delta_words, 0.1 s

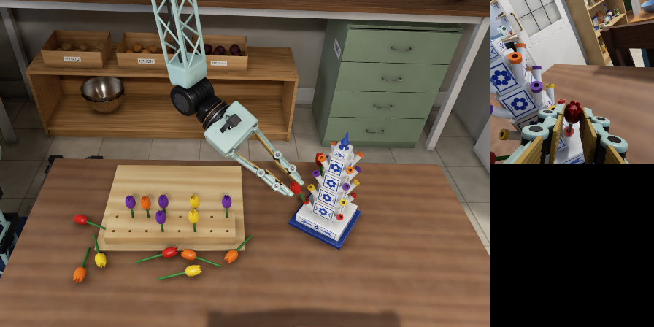R 148 735 756, 75 41 -52, -66 50 -57, 23. Base. Camera 870, 3 66 75, 100 -5 0

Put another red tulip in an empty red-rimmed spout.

R right 2 down 5 away 1 tipaway 0 close 5 B500500500
